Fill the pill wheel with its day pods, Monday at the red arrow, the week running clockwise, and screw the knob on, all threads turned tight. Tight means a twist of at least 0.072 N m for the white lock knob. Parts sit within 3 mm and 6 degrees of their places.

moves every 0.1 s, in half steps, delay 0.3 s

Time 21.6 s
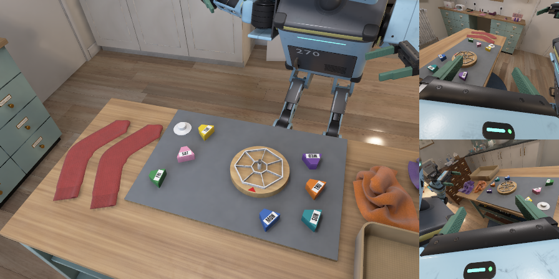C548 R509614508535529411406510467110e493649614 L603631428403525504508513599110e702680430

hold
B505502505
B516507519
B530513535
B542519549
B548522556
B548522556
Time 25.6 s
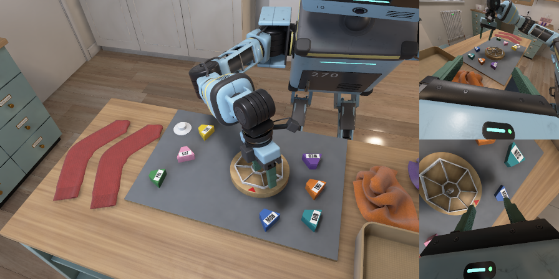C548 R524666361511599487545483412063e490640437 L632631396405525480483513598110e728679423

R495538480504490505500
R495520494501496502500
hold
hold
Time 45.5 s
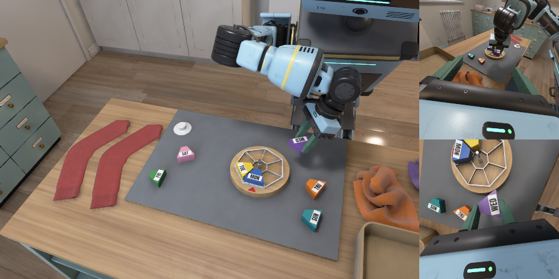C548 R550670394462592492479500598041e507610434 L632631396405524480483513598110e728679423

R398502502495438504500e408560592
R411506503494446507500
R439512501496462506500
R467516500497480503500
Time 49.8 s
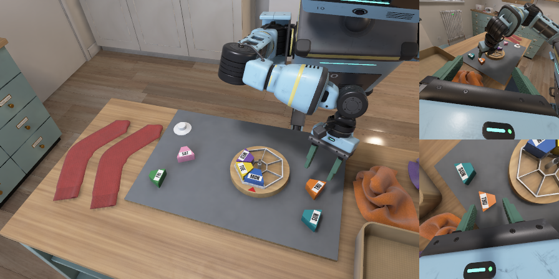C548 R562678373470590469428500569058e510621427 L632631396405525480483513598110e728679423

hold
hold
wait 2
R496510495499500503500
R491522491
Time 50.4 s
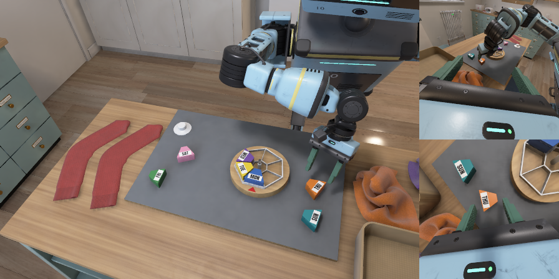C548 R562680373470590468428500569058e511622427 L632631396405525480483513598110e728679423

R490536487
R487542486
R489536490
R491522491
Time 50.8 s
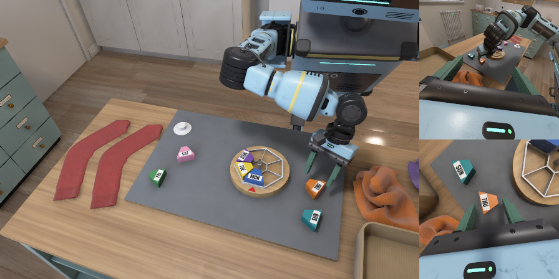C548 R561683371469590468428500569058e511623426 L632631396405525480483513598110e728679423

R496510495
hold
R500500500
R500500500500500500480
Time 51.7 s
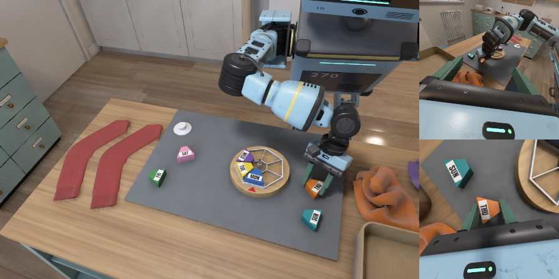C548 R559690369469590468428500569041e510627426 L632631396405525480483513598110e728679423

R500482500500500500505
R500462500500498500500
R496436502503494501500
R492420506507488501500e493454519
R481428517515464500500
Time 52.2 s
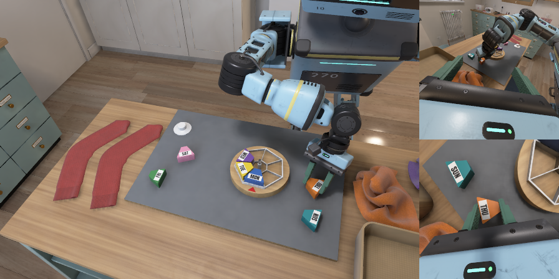C548 R559687369469590468428500569041e510627426 L632631396405525480483513598110e728679423

R468448527523440498500
R460472533527428497500
R458488534526424495500
R459498536521422493500
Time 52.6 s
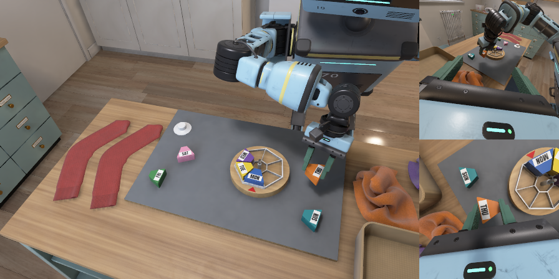C548 R556673372475592470415494553041e507619430 L632631396405524480483513598110e728679423

R461500535518420492500
R461500535514420492500
R461500535510420489500e450526545
R460500533507420486500e452526548
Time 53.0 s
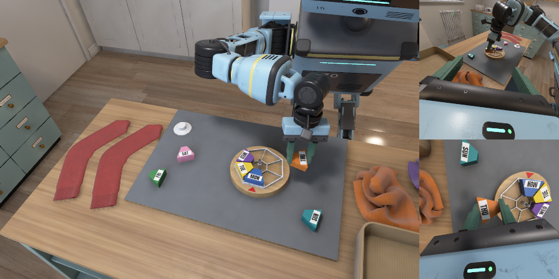C548 R547670379494597479400493497041e492622439 L632631396405524480483513598110e728679423

R458500534502420486500e457530546
R460498533497420484500e460532547
R461498535494420483500e465532544
R459498536491422480500e468530545
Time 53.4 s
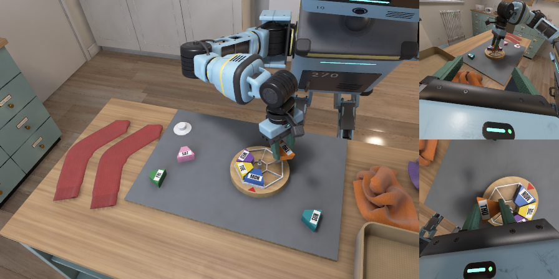C548 R538670387513598488420504440041e480628449 L632631396405524480483513598110e728679423

R460500533488424479500e474530540
R465502529486432480500e479526536
R472508526487444482500e485520529
R481512517490462487500e489516520
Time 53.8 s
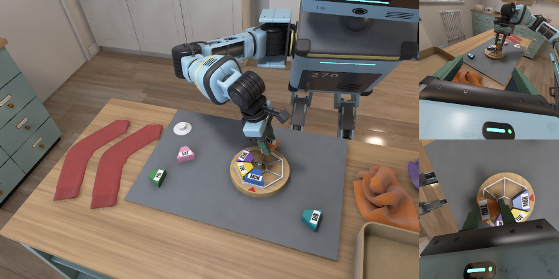C548 R529669394532595497468507405041e472635459 L632631396405525480483513598110e728679423

R489514509494478492500
R495510504
hold
hold
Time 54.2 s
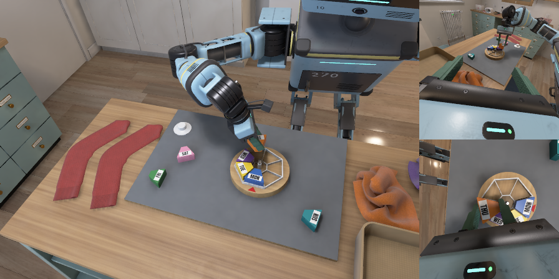C548 R524672399543590503505501400041e468640466 L632631396405525480483513598110e728679423

R500500500
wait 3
R502512499498498501500
R502528499499498503500
R501538502501498502500
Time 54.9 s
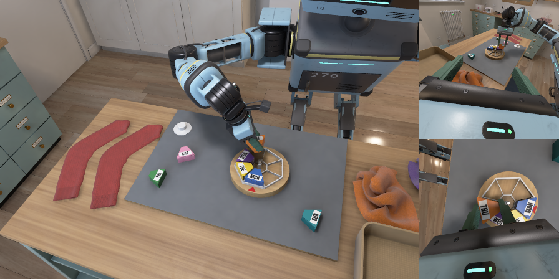C548 R523672399544590503507500400041e468641467 L632631396405525480483513598110e728679423

R500540500
R500532500
R500524500
R500518500
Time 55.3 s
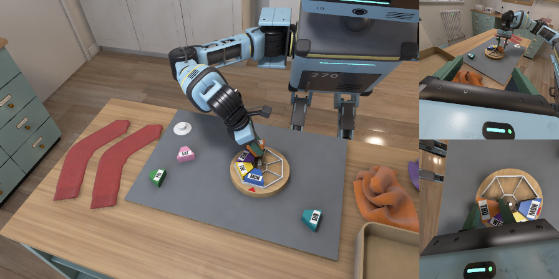C548 R524678399543590504508500400041e468643467 L632631396405525480483513598110e728679423

R500516500
hold
R500504500
hold
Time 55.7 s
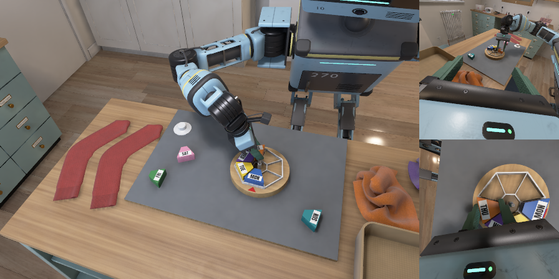C548 R524684399543590504508500400041e468645467 L632631396405525480483513598110e728679423

hold
R500504500500500500510
R500504500500500500507
hold
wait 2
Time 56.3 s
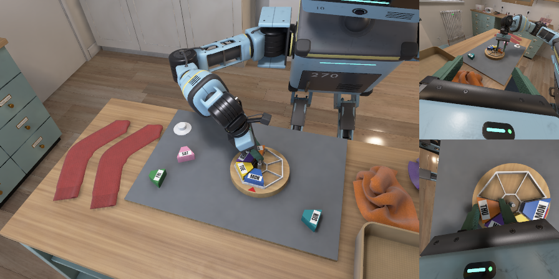C548 R524684399543590503508500400051e468645468 L632631396405525480483513598110e728679423

hold
R500482500
R497462499501502502500
R482444499502512504500
R463440497505526506503
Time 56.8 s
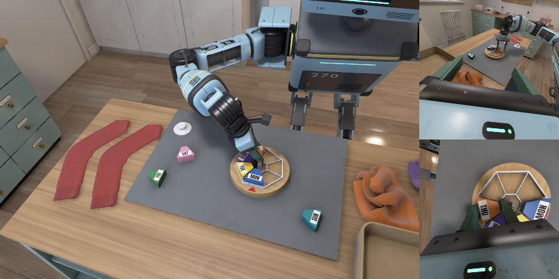C548 R524685399543590503508500400048e468645468 L632631396405525480483513598110e728679423

R433460493508546514500e493472523
R410488490508562518503
R399502491506570517500
R397504490505572515500
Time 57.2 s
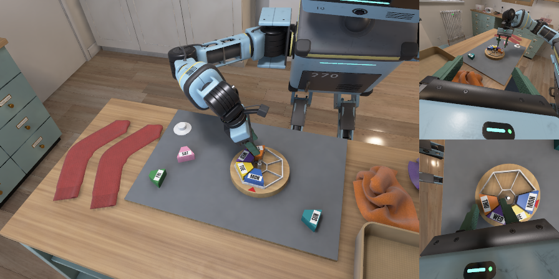C548 R520674399541591501498502400049e467642468 L632631396405525480483513598110e728679423

R398502489502572514500
R398504489499572512503
R398504489495572509500
R399502491492572506500
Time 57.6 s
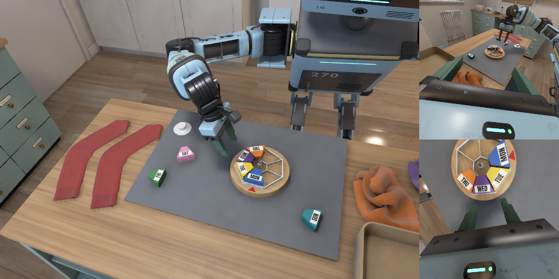C548 R499672397526596488449503414052e465639476 L632631396405525480483513598110e728679423

R398500489488572503500e493500529
R397500490486574502504e494500527
R399504491484572498500e494504527
R402508492481568497500e495508522
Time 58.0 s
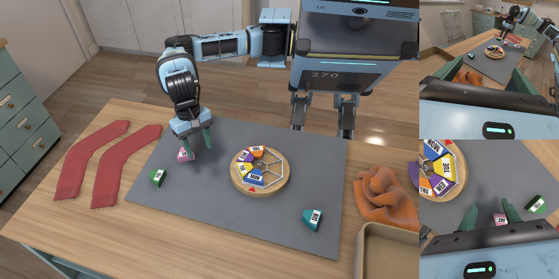C548 R476673394510596475412497453055e463640483 L632631396405525480483513598110e728679423

R413516491481560497500e497508519
R429526493483548497500
R456530496488530497500
R481528497493514499500
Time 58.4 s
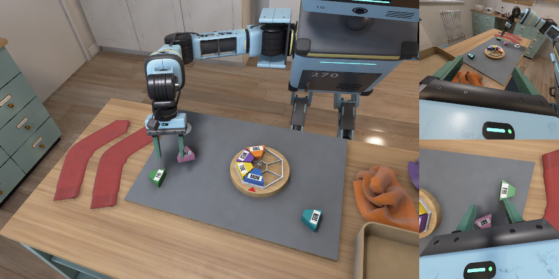C548 R454674392494593463400496507059e462641489 L632631396405525480483513598110e728679423

R496514500
R500504500
hold
hold
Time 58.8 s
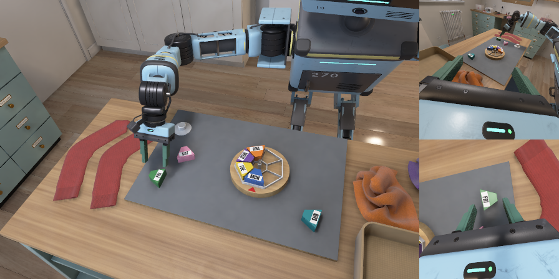C548 R443680391486589457405500532059e462643491 L632631396405525480483513598110e728679423

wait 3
R499512494
R499524487
R496538482501500502500
R493544479
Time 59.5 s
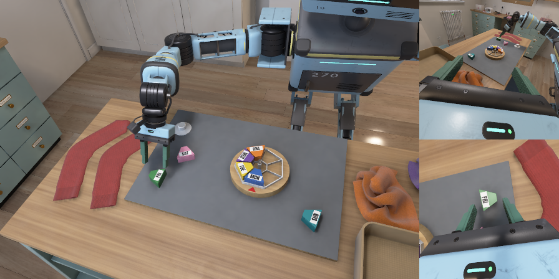C548 R443680391486589457405500532059e462643491 L632631396405525480483513598110e728679423

R494536483
R497524488
R498510495
R499504498
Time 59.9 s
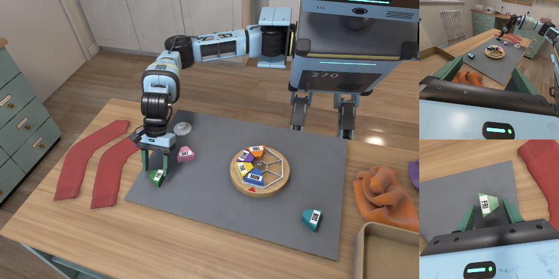C548 R442687387485589457405499532059e462644488 L632631396405525480483513598110e728679423

hold
R500500500500500500480
hold
hold
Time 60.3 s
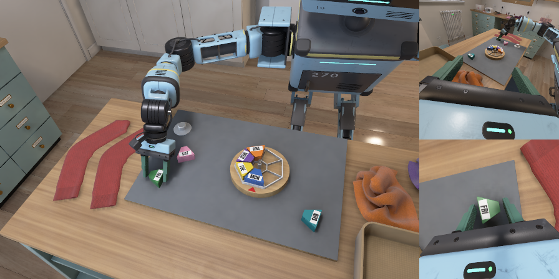C548 R442691386485589457405499532059e463645486 L632631396405525480483513598110e728679423

hold
hold
hold
R500484500500500500496
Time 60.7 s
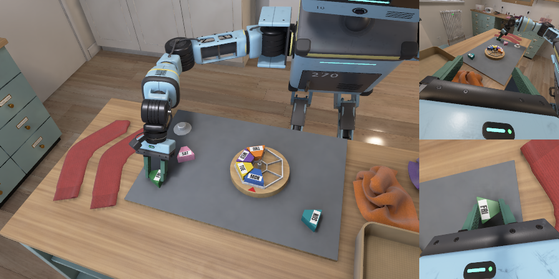C548 R442691386485589457405499532041e462645486 L632631396405525480483513598110e728679423

R500464500
R504438500502500499505
R513420499502496499500
R543424503504486500500e500476496
R576440507504474500500e500480500
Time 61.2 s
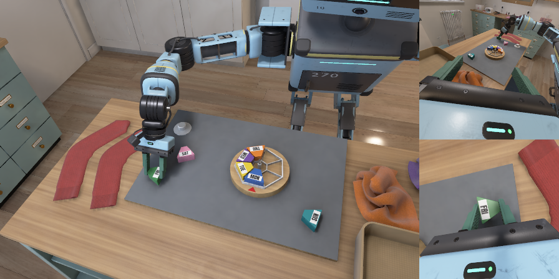C548 R442685386485589457405499532041e463645486 L632631396405525480483513598110e728679423

R603466509506464499500e499490503
R617488511508460499500e503496501
R623500510505458498500e502498499
R626502511503456497500e502498495
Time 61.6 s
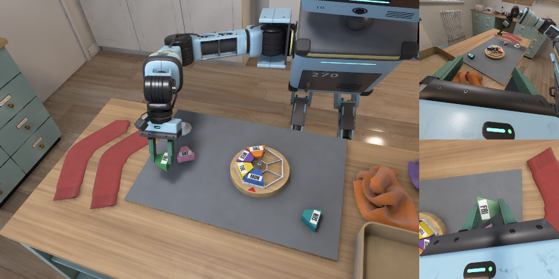C548 R454670387491590458402498518041e463640485 L632631396405525480483513598110e728679423

R627500513503456497500e502496490
R624498512501458497500e503496483
R623500510500458496500e505496478
R623500510498456496500e506496473
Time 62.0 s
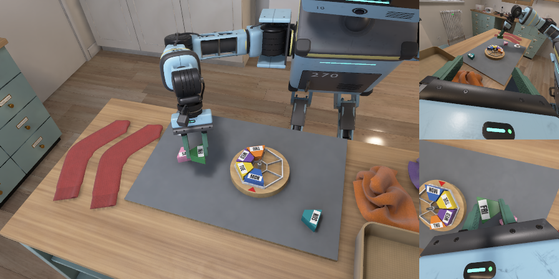C548 R481670389505592460401499486041e463639485 L632631396405525480483513598110e728679423

R624498512496456495500e508496468
R621500511496458495500e510496465
R608502511496464495500
R587506509494470496500
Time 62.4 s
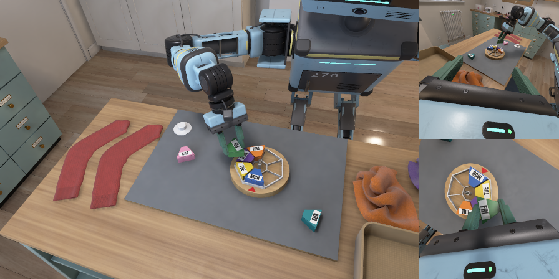C548 R508669392518591464411500455041e464638481 L632631396405525480483513598110e728679423

R557512505495480498500
R528516503499490498500
R509510500499496498500
R503504501
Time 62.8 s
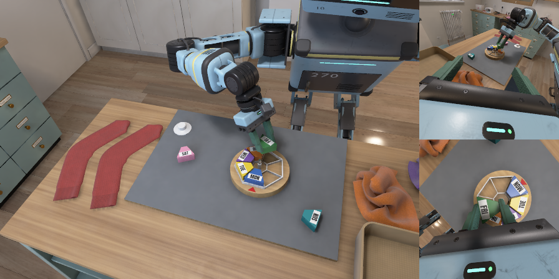C548 R530671394530589466425500434041e466638473 L632631396405525480483513598110e728679423

hold
hold
hold
R500514500
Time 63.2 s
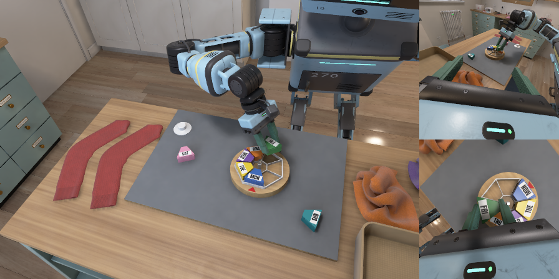C548 R532672394531589467427500431041e466639472 L632631396405525480483513598110e728679423

R502528499
R503538501500502500500
R501540502
R500534500
R498524501
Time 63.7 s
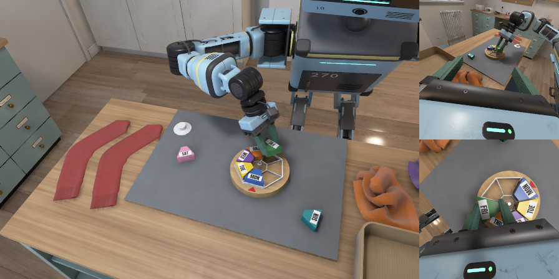C548 R532676394531589467427500432041e466640472 L632631396405525480483513598110e728679423

R500518500
R500516500
hold
hold
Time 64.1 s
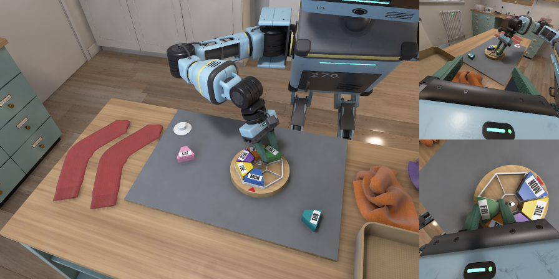C548 R532683394531589466426500432041e466643473 L632631396405525480483513598110e728679423

hold
R500504500501500502510
R500504500501500502507
hold
hold
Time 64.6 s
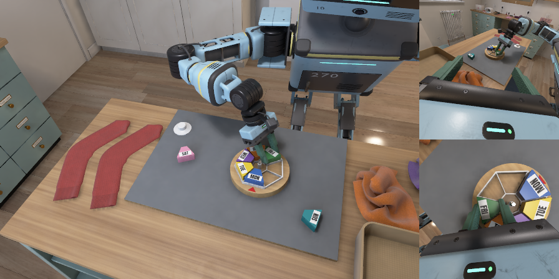C548 R532684394531589466427499432041e466644473 L632631396405525480483513598110e728679423

hold
hold
R500482500
R498462501502502499500e500482500
R486444504506512499500e501472502
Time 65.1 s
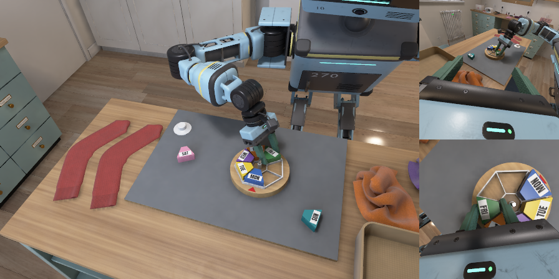C548 R532685394530589466427499432048e466644472 L632631396405525480483513598110e728679423

R470438507511526500503e500470504
R446458511518548501500
R427488518525566502504
R419502519524574505500
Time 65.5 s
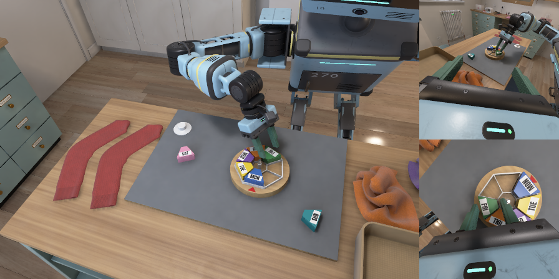C548 R530676395528590467422501437048e466640472 L632631396405525480483513598110e728679423

R417504520520576506500
R417502520517578508500
R419502519513578509503e496492520
R419502519509578509500e495492522
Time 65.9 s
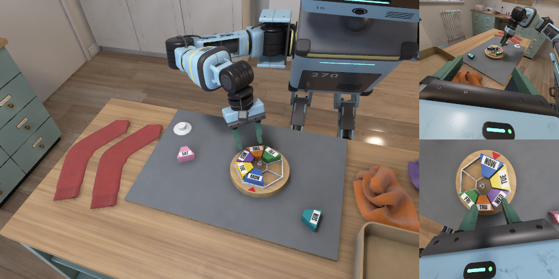C548 R514672399511595472402507483052e465637476 L632631396405525480483513598110e728679423

R418502522505580511500e496496520
R419502521499580513500
R419502519496578515504
R419504519492576517500
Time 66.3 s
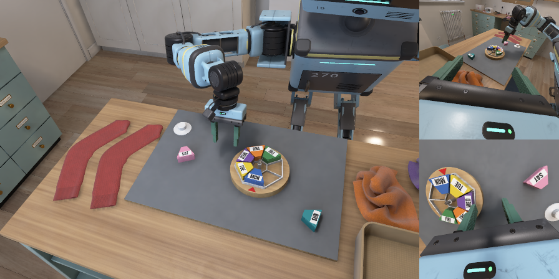C548 R496673403491598480409500542055e464636480 L632631396405525480483513598110e728679423

R421508520490574516500
R429518519487566515500
R443526515487554515500
R463528510492534510500
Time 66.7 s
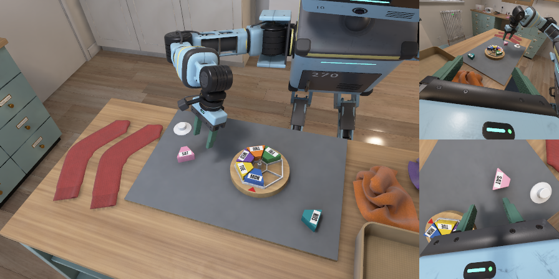C548 R478673408470595487448495585059e463637484 L632631396405525480483513598110e728679423

R482526504495516504500
R496516500
hold
hold
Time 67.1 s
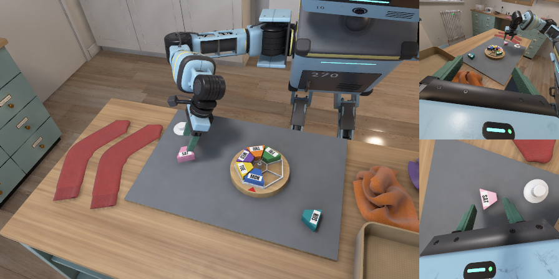C548 R467679410459591492480500598059e463640487 L632631396405525480483513598110e728679423

hold
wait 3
R495510498501500502500
R489522496
R483536497
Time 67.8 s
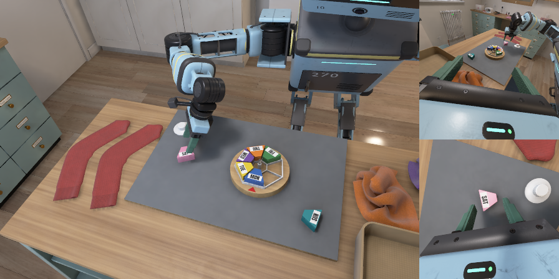C548 R467680410459591492481500598059e463640487 L632631396405525480483513598110e728679423

R481542497e498504505
R483534497
R488520497
R496512500
